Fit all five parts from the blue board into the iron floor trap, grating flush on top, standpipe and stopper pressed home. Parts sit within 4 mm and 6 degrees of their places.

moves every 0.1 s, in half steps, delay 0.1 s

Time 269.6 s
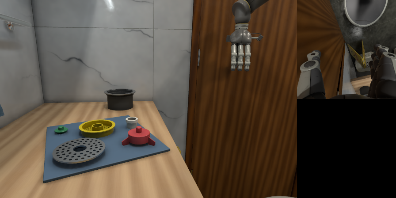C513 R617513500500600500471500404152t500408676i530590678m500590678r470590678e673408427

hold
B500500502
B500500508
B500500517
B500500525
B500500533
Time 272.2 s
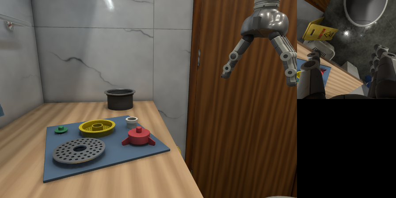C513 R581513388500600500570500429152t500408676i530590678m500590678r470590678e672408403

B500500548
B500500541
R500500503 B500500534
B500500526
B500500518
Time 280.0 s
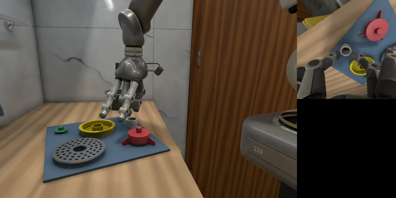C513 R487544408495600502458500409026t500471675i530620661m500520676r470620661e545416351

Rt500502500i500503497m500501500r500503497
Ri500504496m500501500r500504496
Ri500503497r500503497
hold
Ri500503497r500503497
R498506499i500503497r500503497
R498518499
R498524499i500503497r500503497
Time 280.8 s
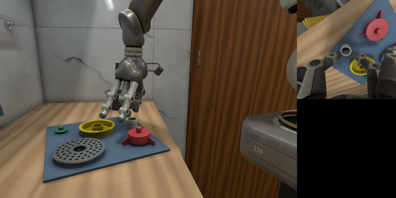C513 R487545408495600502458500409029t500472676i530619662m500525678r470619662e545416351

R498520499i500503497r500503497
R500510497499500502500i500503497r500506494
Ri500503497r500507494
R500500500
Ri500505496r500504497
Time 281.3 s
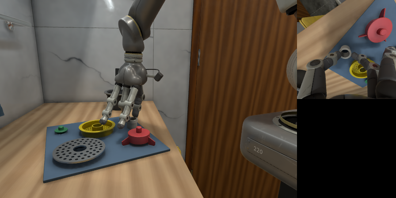C513 R487549408495600502458500409029t500472676i530616664m500525678r470619662e543417352

Rt500504500i500509492m500495500r500503497
hold
Rt500504500
Rt500504500m500495500
Rt500504500m500495500
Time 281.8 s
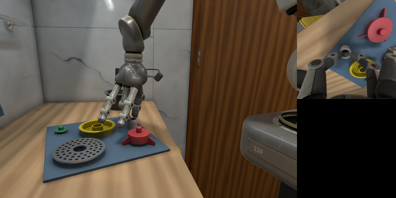C513 R487549408495600502458500409022t500475676i530620661m500521678r470625657e543417352

Rt500504500m500495500
Rt500500501m500499500
Rt500505498i500503497m500491496r500497503
Rt500511495i500499501m500482492r500493506
Rt500515493i500495504m500477489
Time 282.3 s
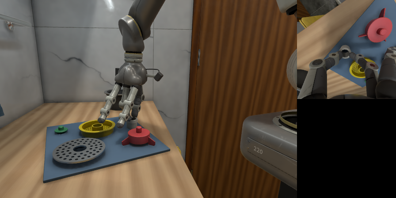C513 R486549408495600502458500409018t500477676i530619662m500518678r470624658e543417352

Rt500515494i500493505r500492506
Ri500493505r500492506
Ri500493505r500492506
Ri500492505r500492505
Rr500492505
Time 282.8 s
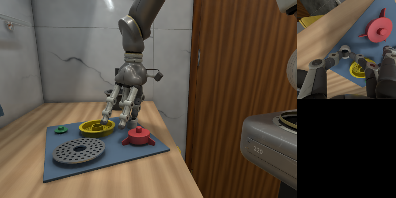C513 R487549408495600502458500409017t500477676i530610669m500518678r470612667e543417352

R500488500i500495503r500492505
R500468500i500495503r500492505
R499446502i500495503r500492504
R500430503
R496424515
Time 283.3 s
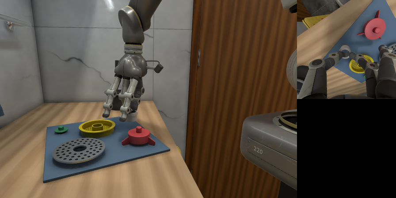C513 R486540408495600502458500409017t500477676i530601674m500518678r470599674e546415350

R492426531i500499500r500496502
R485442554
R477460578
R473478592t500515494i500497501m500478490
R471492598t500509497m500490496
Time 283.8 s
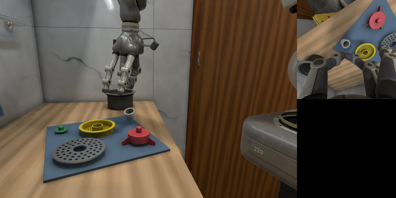C513 R482524422495600502458500409000t500485673i530600674m500504672r470595677e547415352

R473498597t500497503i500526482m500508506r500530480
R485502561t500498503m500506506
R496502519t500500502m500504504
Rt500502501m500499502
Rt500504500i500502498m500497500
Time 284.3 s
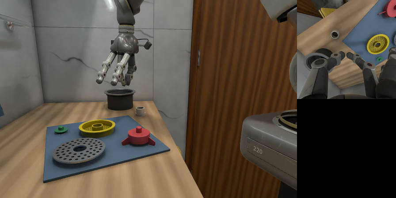C513 R478524438495600501458499409002t500484675i530624658m500509678r470623658e538423363

Rt500504500
R500500500t500504500
R500500500500502500500t500495500m500508500
R503502502503510502500t500486500m500517500
R509506504508516506500t500478500m500524500
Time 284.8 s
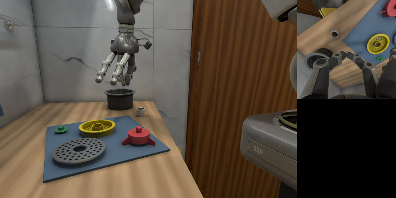C513 R478524438495600502457500410002t500485676i530624657m500511678r470624657e538422363

R514506505510520507500t500479500m500521500
R517508508510522507500
R518512509511524508500
R520514510511526508500
R522514511513528510500
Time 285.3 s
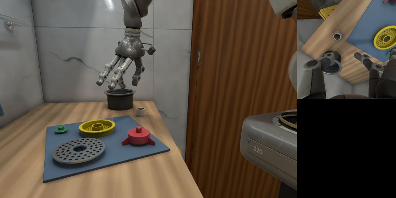C513 R482527440489599513439504421048t500463676i530624657m500535678r470624657e542419358

R523516512513528510500
R522518511513528510500
R520520510513530510500
R518524509514530511500
R517524508514530511500
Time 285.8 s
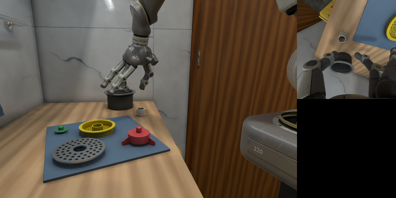C513 R488532444486595528419505442050t500462676i530624657m500535678r470624657e544417354

R515524506514530511500
R512528507513532510500
R511530506513532510500
R508530503513530510500
R506532502514528508500
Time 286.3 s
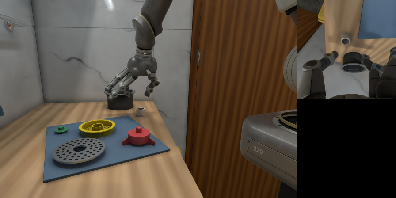C513 R492539446488589544405502469050t500462676i530624657m500535678r470624657e540417349

R504530501514528508500
R501528498513528510500
R501524498513526510500
R501520498512524507500
R498516499511522506500
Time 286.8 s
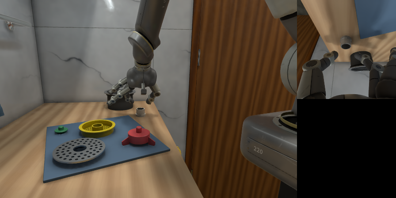C513 R492547447493582556400496494050t500462676i530624657m500535678r470624657e526423340

R498512499510520507500
R500508500508516506500
R500504500
hold
hold
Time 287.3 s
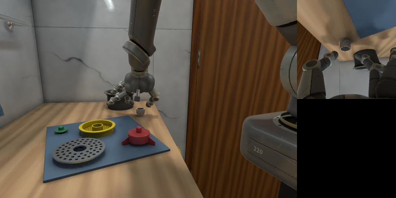C513 R492549447498578562401491508050t500462676i530624657m500535678r470624657e516430332

hold
R501512498
R501522498500502500500
R501524498
R500524500
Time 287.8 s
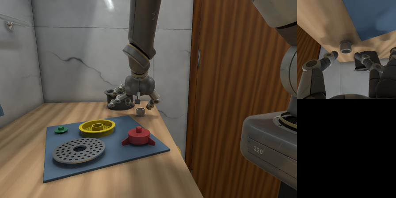C513 R492552446498578562401491508050t500462676i530624657m500535678r470624657e514432332

R502522501
R500520500
R498512499
hold
hold
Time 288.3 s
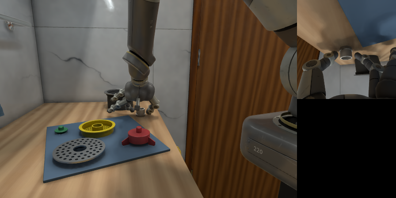C513 R492557447498578562401491508050t500462676i530624657m500535678r470624657e511435334

Rt500504500m500496500
Rt500505500m500495500
Rm500495500
Rt500505500m500495500
Rt500505500m500495500
Rt500505500m500495500
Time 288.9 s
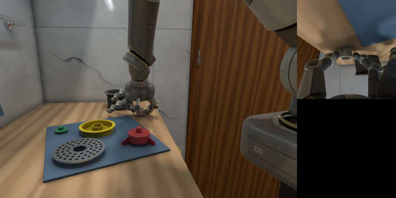C513 R493557447498578562401491508038t500468676i530624657m500529678r470624657e511435334

Rt500505500m500495500
Rt500502499m500497499
Rt500505498i500496504m500491497r500497503
Rt500508497i500493506m500486495r500493506
Rt500509497i500493506m500485495r500493506
Rt500509498i500492506r500492506
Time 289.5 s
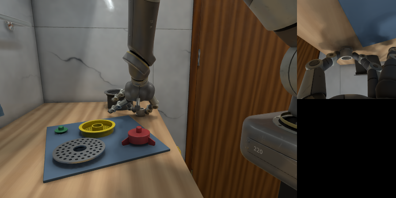C513 R493557447498578562401491508032t500470675i530620661m500526677r470620660e511435334

Ri500492506r500492506
Ri500492506r500492506
Ri500492505r500492505
R500498500i500492505r500492505
R500492500497500500500i500492505r500492505
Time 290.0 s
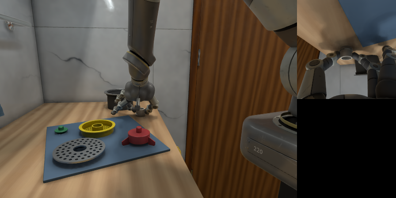C513 R493557447498578562401491508032t500471676i530608669m500526677r470609669e511435334

R500484500492500501500i500492505r500492505
R502476501485502504500r500492504
R502476501478502506500
R500476500475502506500t500510497i500499500r500496502
R497474498472502507500r500496501
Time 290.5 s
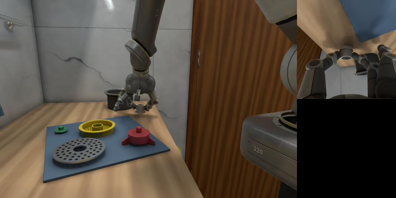C513 R493552446496586552401489511032t500471676i530600675m500526677r470598675e520428341

R490478490471502508500
R489482484468502509500i500497501
R486490479466502509500
R481494476466504509500
R480498473464504511500i500497501
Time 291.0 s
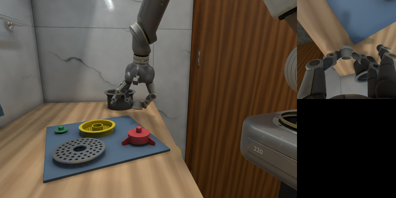C513 R490548442490596526402486517032t500471676i530597675m500526677r470594676e533422354

R480500473464502511500
R482498474463502510500
R482500474462504511500
R482502474462504511500
R482502474463504510500
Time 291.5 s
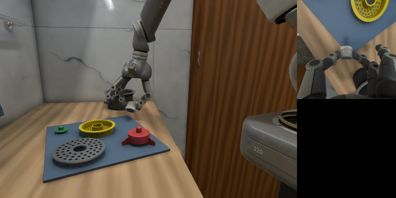C513 R484547434481598494405484525032t500471676i530594676m500526677r470594676e536424364

R484506475463504510500
R486510479464504511500
R491514488466502509500e489538552
R495518494467502508500
R497522498468504509500
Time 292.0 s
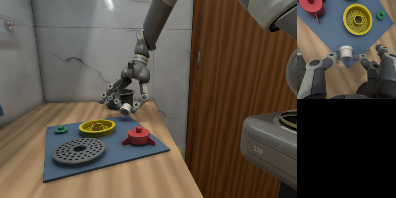C513 R480549428473589463407485532032t500471676i530594676m500526677r470594676e534432377

R502522501470504510500
R503520502471502508500
R500518503472502507500
R500514500478502506500
R502510501484502505500
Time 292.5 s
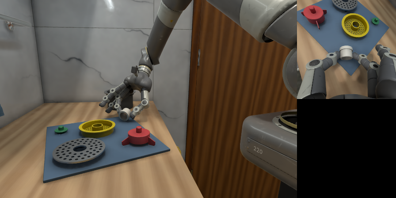C513 R480554428466574442408488538032t500471676i530594676m500526677r470594676e534444392

R500506500489502504500
R500508500
hold
hold
hold
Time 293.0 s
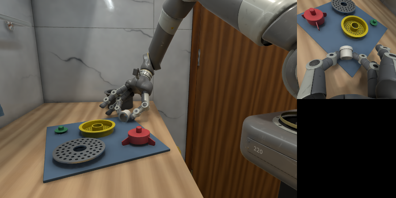C513 R480555428464569438409488540032t500471676i530594676m500526677r470594676e535449397

Rt500507498m500490497
Rt500502499m500497499
R500502500t500499500m500501500
Rt500498500m500502500
Rt500497500m500503500
Rt500495500m500504500
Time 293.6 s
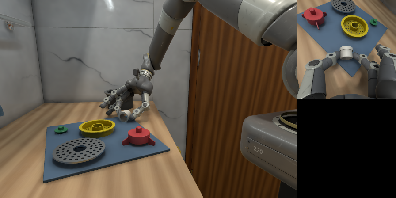C513 R480555428464569438409488540035t500469676i530594676m500528678r470594676e535449397

Rt500491500i500514493m500509500r500513493
Rt500493500i500517491r500522488
Ri500517490
Ri500516489r500513492
Ri500514490r500510492
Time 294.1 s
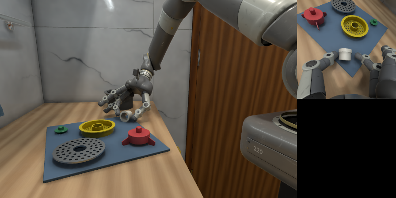C513 R480555428464569438409488540052t500461676i530609668m500536678r470612666e535449397

Ri500511492r500509493
hold
hold
R501498498508500496500i500502498r500501499
R501496496519502492500i500502498
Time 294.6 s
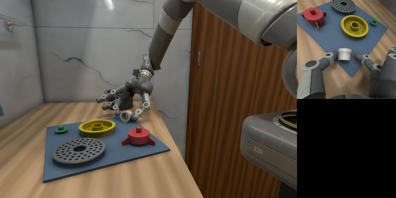C513 R480555428464569438409488540053t500461676i530623659m500537678r470624657e535449397

R499494494523502490500
R501494496526502489500
R501496496528502489500i500503497
R499494492530502487500
R500494490531504486500
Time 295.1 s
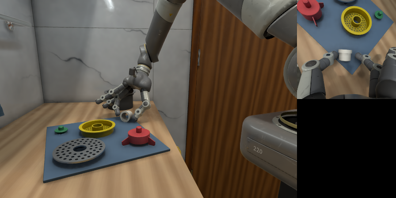C513 R480555427469584455409488539053t500461676i530622659m500537678r470624657e533439385

R499496492532504487500
R499496492535502486500
R499496492535502486500
R497498490536502485500
R497500490535502484500
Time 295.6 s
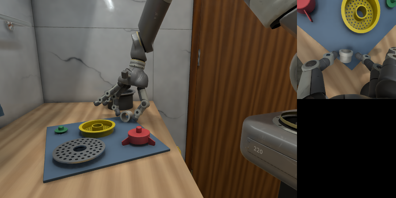C513 R480554426480596483409487539053t500461676i530622659m500537678r470625657e531428367

R496502489536504485500
R497502490536504485500
R497500490536502485500
R497502490535502484500
R497504490535504484500
